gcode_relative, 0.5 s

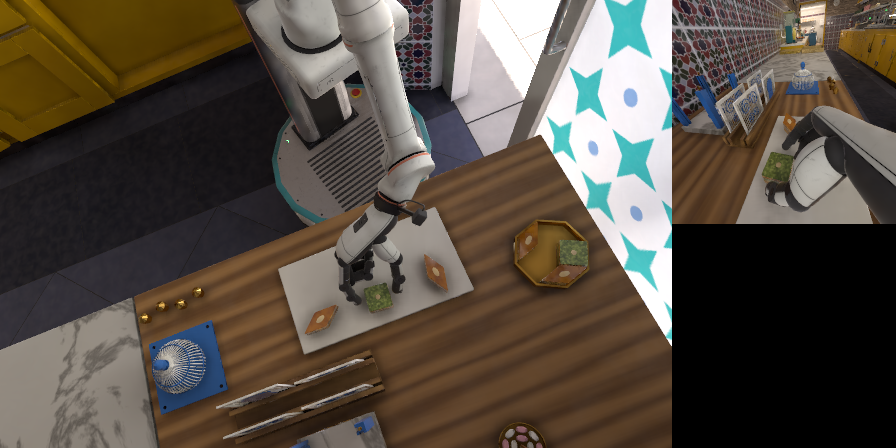R 636 -257 54, 60 -22 -77, -34 -94 0, 43, tips 22 22 176, 22 111 178, 9 62 105, -14 57 94, -30 55 84. Base. Camera 831 -281 1011, -37 4 -93, 55 81 -18

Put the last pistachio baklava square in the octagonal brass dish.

G91 G1 X5.3 Y-1.8 Z-6.5 A0.0 B0.0 C0.0 S41.0
M100 (thumb) 0.0 3.6 0.0
M100 (index) 0.0 -2.7 0.0
